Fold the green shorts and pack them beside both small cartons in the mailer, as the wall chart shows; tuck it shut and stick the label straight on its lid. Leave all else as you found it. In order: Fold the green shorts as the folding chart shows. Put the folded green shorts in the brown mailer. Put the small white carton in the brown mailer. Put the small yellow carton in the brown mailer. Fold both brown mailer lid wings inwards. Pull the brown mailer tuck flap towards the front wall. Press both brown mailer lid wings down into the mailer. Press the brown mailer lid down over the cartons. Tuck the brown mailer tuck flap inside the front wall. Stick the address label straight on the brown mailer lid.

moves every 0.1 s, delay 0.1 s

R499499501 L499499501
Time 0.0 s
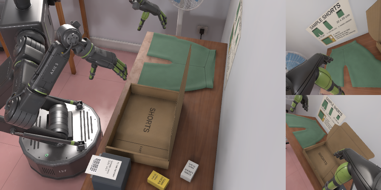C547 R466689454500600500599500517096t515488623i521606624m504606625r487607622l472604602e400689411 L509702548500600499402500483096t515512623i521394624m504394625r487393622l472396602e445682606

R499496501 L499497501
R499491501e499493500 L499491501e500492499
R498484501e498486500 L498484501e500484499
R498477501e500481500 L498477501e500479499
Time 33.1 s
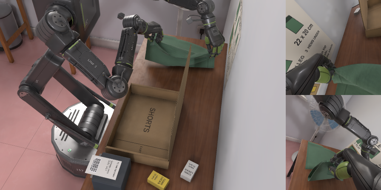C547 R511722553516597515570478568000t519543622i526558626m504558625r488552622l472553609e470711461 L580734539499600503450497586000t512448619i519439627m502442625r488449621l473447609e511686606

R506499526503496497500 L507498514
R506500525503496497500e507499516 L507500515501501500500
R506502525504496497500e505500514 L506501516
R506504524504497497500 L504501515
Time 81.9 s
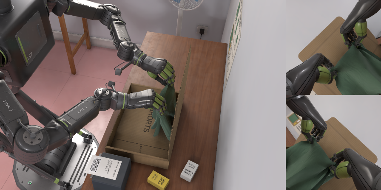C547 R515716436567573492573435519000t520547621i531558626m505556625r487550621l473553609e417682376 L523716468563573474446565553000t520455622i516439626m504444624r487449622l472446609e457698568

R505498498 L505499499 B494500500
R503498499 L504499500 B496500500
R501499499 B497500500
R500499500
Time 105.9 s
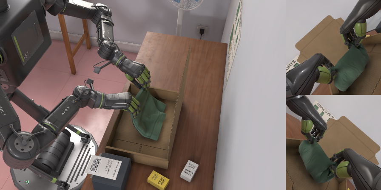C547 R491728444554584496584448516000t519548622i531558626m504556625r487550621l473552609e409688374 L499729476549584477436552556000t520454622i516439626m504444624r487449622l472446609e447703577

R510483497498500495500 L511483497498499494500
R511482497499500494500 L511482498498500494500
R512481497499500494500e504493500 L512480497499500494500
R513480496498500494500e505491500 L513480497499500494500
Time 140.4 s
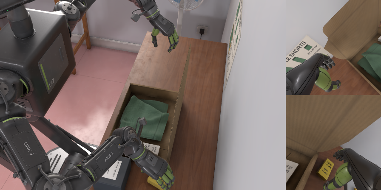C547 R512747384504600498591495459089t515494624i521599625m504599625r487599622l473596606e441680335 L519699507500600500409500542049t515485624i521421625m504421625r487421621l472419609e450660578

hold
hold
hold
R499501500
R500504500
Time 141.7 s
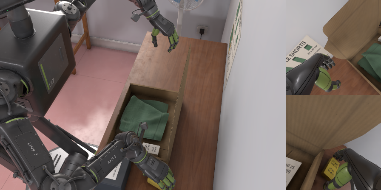C547 R513755385505600498591495459088t515495624i521599625m504599625r487599622l472599605e443684338 L519699507500600500409500542049t515485624i521421625m504421625r487421621l472419609e450660578

hold
hold
Rt500513500i500487500m500489500r500489500l501490504
hold
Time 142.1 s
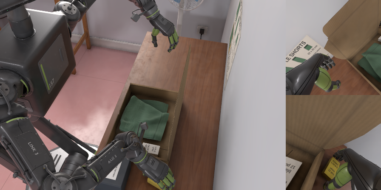C547 R513755385505600497591495459083t515498624i521596626m504597626r487597622l472597606e443684338 L519699507500600500409500542049t515485624i521421625m504421625r487421621l472419609e450661578

Rt500512500i500489500m500489500r500489500l500490503
Rt500501500i500501500m500501500l500497501
Rt501505501i500499501m500502500
Rt501506501i500497501
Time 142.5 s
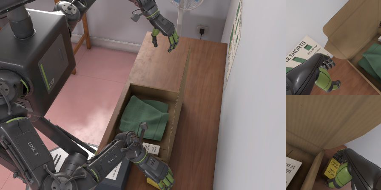C547 R513755385505600497591495459069t515506624i521590626m504590626r487586622l472588609e443684338 L519699507500600500409500542049t515485624i521421625m504421625r487421621l472419609e450661578

Rt500507500i500494500m500498500r500498500l500498500
hold
hold
hold
hold
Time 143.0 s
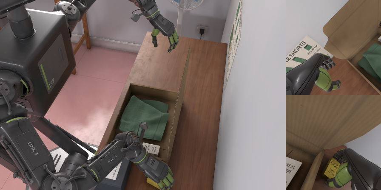C547 R513755385505600497591495459067t515506624i521589625m504588626r487586622l472586609e443684338 L519699507500600500409500542049t515485624i521421625m504421625r487421621l472419609e450661578

R499498499
R499496499
R499493498
R498492498
R497491499
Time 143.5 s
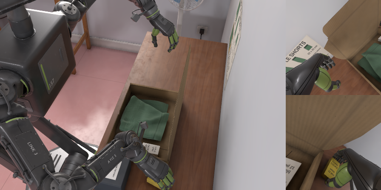C547 R513753385505600498591495459067t515506624i521589625m504588626r487586622l472586609e442683337 L519699507500600500409500542049t515485624i521421625m504421625r487421621l472419609e450661578

R497490499
R496488499
R495487500
R494484501
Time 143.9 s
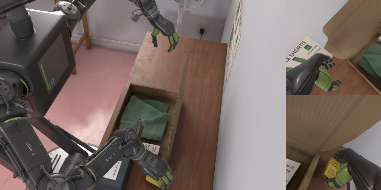C547 R512749385505600498591495459067t515506624i521589625m504588626r487586622l472586609e442682336 L519699507500600500409500542049t515485624i521421625m504421625r487421621l472419609e450661578

R491481502500499500500
R484479504500498500500
R479477507500496500500e493489492
R477478509500495500500e494488493
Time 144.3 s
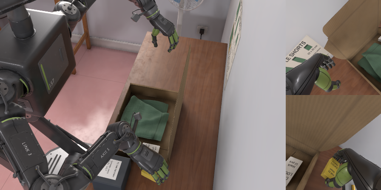C547 R506741386505600498592495461067t515506624i521589625m504588626r487585622l472586609e440679334 L519699507500600500409500542049t515485624i521421625m504421625r487421621l472419609e450661578

R477481512500495500500e496491495
R479484523500493500500e504495501
R481487534500491500500e514499510
R482491542500491500500e521504516
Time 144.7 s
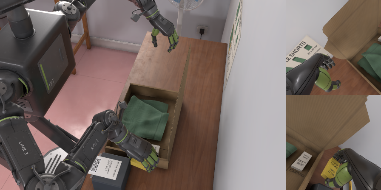C547 R496732397506600498596494472067t515506624i521589625m504588626r487585622l472586609e441675334 L519698507500600500409500542049t515485624i521421625m504421625r487421621l472419609e450660577

R482496544500491501500e524507520
R478503545500491501500e525511525
R476510543500491500500e523515527
R480514533501493500500e516516523
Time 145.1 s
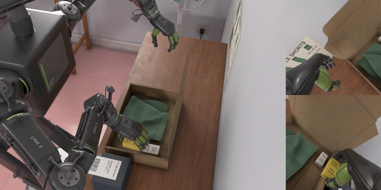C547 R487734417505600499599494486067t515506624i521589625m504588626r487586622l472586609e452680345 L520699508500600500409500542049t515485624i521421625m504421625r487421621l472419609e450660578

R485515521501496500500
R491515511
R496515503
R497515500
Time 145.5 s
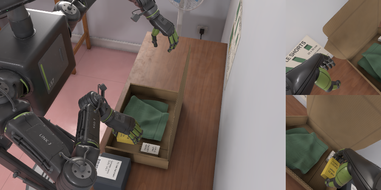C547 R483741423505600499599495489067t515506624i521589625m504588626r487585622l472586609e453686349 L519699507500600500409500542049t515485624i521421625m504421625r487421621l472419609e451661577

R497514500
R498514501
R498513500e499505503
R498512500e499504501
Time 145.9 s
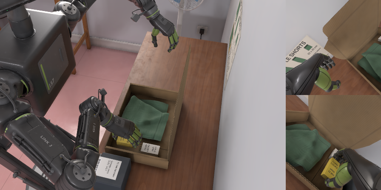C547 R482747424505600499599495489067t515506624i521589625m504588626r487585622l472586609e452689350 L519698507500600500409500542049t515485624i521421625m504421625r487421621l472419609e450661577

R499512499e499504502
R498511499t501506500i499496500e499505502
R499509500
R499508500
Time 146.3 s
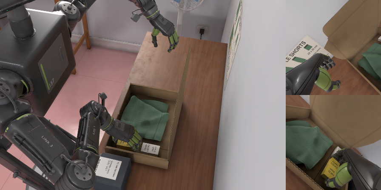C547 R482753424505600499599495489067t515507624i521589625m504588626r487585622l472586609e452691351 L519699507500600500409500542049t515485624i521421625m504421625r487421621l472419609e450661577

R499506499
R499503499
hold
hold
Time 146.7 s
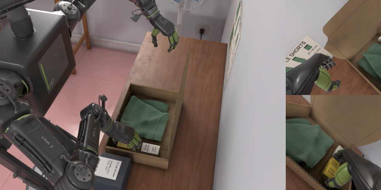C547 R482755424505600499599495489068t516506624i520590625m504588626r487585622l472586609e451692351 L519699507500600500409500542049t515485624i521421625m504421625r487421621l472419609e450661577

Rt500505500i500496500
Rt500501500i500499500r500499500
Rt500499500i500501500m500501500r500501500l500501500
Rt500497500i500503500m500504500r500504500
Rt500495500i500505500m500506500r500506500l501502500
Rt500494500i500505500r500508500l501505498
Ri500502500l500507498
Rl499506498
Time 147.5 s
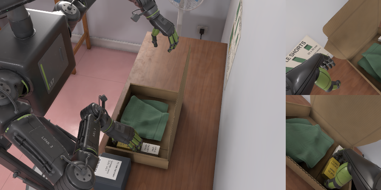C547 R482755424505600499599495489079t516500624i521595625m504594626r487593622l473590609e451692351 L519699507500600500409500542049t515485624i521421625m504421625r487421621l472419609e450661577

hold
hold
R499497500
R499494500
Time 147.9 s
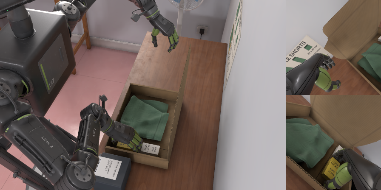C547 R482755424505600499599495489080t516499624i521595625m504594626r487595622l472596607e451692351 L519699507500600500409500542049t515485624i521421625m504421625r487421621l472419609e450661577

R499491499
R499490499
R499488499
R499487499
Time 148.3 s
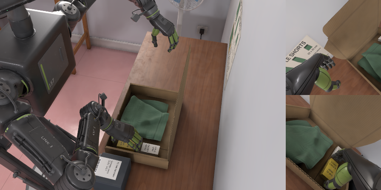C547 R482751424505600500599495489080t516499624i521595625m504594626r487595622l472596607e452691350 L519699507500600500409500542049t515485624i521421625m504421625r487421621l472419609e450661577

R499485500
R499482500 L499498499
R499480499e505488500
R499478499t499501500i500499500r500498500l501498501e506486499
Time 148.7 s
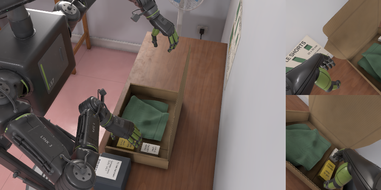C547 R482745424505600500599495489080t516499624i521595625m504594626r487595622l472596607e453689350 L519698507500600500409500542049t515485624i521421625m504421625r487421621l472419609e451661577

R500475498t500506501i500497501m500499500e504486497
R502471496501500500500t500504500i500496500m500496500r500497500l500497501e501485494 L499497499
R504467491503501500500t500503500i500498500m500499500l500498501e497480488 L499496499
R506464487505502500500t500502500i501498500m500496500r500497500l500497501 L500495499499499500500t501498500m500501500l500501500
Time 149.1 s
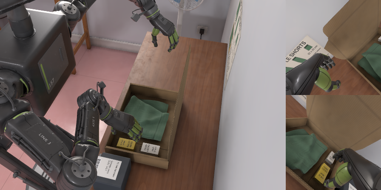C547 R483732423505600501599495489073t515503625i520591626m504592626r487592622l472593608e453680347 L520698507500600500409500542049t515485624i521421625m504421625r487421621l472419609e451661577

R509460484507503500500t500501500i501500500m500499500r500497500 L502492498497499501500t500499500i500501500
R512457481508503500500t500505500i500498500m500498500r500495500l500496501 L504489497495498502500t500499500i500500501r501501500
R513457479509503500500t500503500i500496500m500495500 L506486496494497503500i500501500m500501500
R514458478509503500500t500503500r500496500l500496500e477476478 L508484495493497503500r500502500l500501500
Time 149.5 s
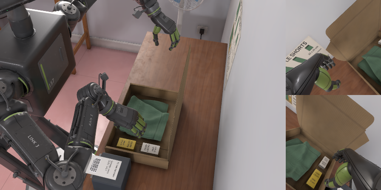C547 R487717417505599510599496485070t515505625i521590626m504590626r487588622l473590609e448672339 L521695507498600496409500541047t515484624i521421625m504422625r487421621l472420609e452661577

R515459478508503499500t500503500i500496500m500495500r500497500e478478481 L510482494491496503500t500495500i500503500m500502500
R516461479508503499500i500496500m500495500r500495500l500496500e480483485 L511482494491496503500t501500500i499500500m500501500l500502500
R516463480508503499500t500503500i500496500m500495500e482488487 L511483493491496503500t500495500i500502500m500502500
R517464480508503499500t500504500i500496500m500495500r500495500l500496500e484489489 L511484493492496503500t500499500i500501500m500501500r500501500
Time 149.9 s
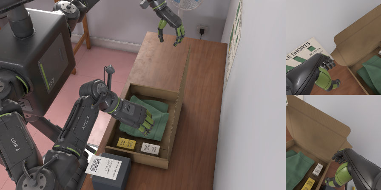C547 R495697407507597524598498479059t515509625i521584626m504583626r487583622l473584609e437662329 L526687504493598481406500535044t515482624i521423625m504424625r487423622l472421609e457663575

R518466480508502499500i500495500m500496500 L511487493493497503500t500495500i500503500m500501500
R519469481508502499500t500504500i500495500m500496500r500496500l500496500 L512490492494497502500t500500499i500501500r500502500l500501500
R518478484506502499500t500504500i500495500 L511492492495497501500t500501500i500501500m500501500
R517485487505501499500t500504500i500496500m500497500r500497500l500497500 L511493492495498501500i500501500l500502500
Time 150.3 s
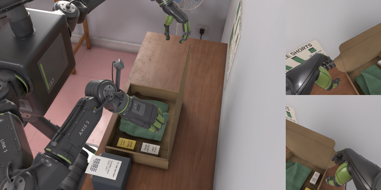C547 R504683399509593535597500476049t515514625i521579626m504578626r487578622l473580609e432659327 L532682500491595470405500530039t515479624i521425625m504425625r487424622l472422609e463665571

R516491490503501499500t500504500 L511495492496498501500m500501500r500501500
R516495492502501499500t500504499i500497499m500498499r500498499l500498500 L511495491497498501500r500501500
R515497494t500503500i500498500m500499500 L511495491497499501500t500495500i500502500m500502500
R513498495501500499500t500504500i500497500m500498500r500499500l500499500 L511496491497499500500t500499500i500499500m500501500r500501500l500501500
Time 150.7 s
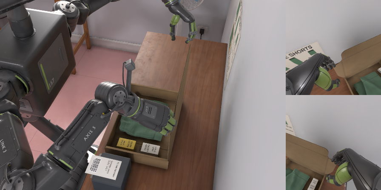C547 R511680396510592539597500475042t516518625i521575625m504575625r487575622l472577609e433659327 L536680497490593465404500528040t515481624i521426625m504426625r487425622l472424609e467667569

R511498495501500499500t499499500i500501500m501500500l500499500 L511497492498499500500t500496500i500502500m500502500
R510498496t500504499i500497499m500498499r500499500l500499500 L510497492498499500500t500501500i500501500m500501500r500501500
R509498496t500501500i500499500m500499500l500499500 L508498492498499500500i500501500
R507498497501500500500t499500500i500501500m499500500r500498500l500499500 L507498493498499500500t500501500
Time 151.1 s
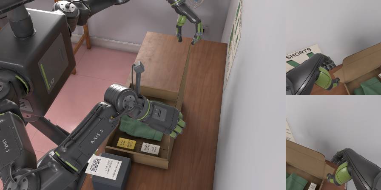C547 R517679393510591540597500475036t515521624i521572625m504573625r487574622l472576609e436660329 L542679493489591461403500526035t515478624i521428625m504428625r487427622l472424609e473669564

R506499497t500504500i500499500m500499500r500499500 L507498494
R505499498t499500500i500500501m500499500 L505498495499499500500
R502499499t500499500i500499500 L502499497
Rt500498500
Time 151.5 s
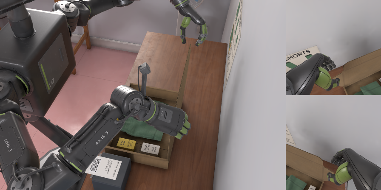C547 R520679393510591541597500475034t515523624i521572625m504573625r487573621l472575609e437660329 L545679490490591459403500525036t515479624i521428625m504428625r487427622l472424609e475669562

hold
hold
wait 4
L498498499
hold
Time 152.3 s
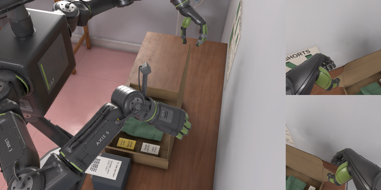C547 R520679393510591541597500475036t515521624i521572625m504572625r487573621l472575609e437660329 L546679490490591459403500525036t515479624i521428625m504428625r487427622l472424609e475670562

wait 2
R499499499 L499499499
R500499498 L500499498 B499501500
R501499497e499497500 L501499498e502502498 B498501500
R501499497 L501499497e505499496 B496502500
R502498496 L502498496 B495503500
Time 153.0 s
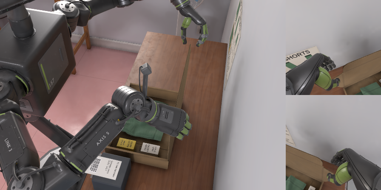C547 R521679392510591541597500475036t515521624i521572625m504572625r487573621l472575609e436659330 L546679490490591459403500525036t515479624i521428625m504428625r487427622l472424609e476670562

R503498496 L503498496 B494503500
R504498495 L505499495 B494503500
R505500493 L506499493 B493504501
R506500492 L506499492 B491505501
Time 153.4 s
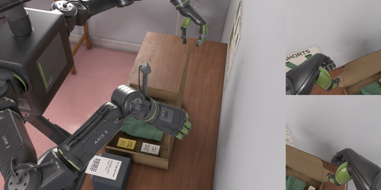C547 R520679392510591541597500475036t515521624i521572625m504572625r487573621l472575609e435659332 L546679490490591459403500525036t515479624i521428625m504428625r487427622l472424609e476670562

R507499492 L506499492 B490506500
R506498492 L506498491 B490506500
R507498491 L508498491 B489506500
R509499490 L509499490 B488507501
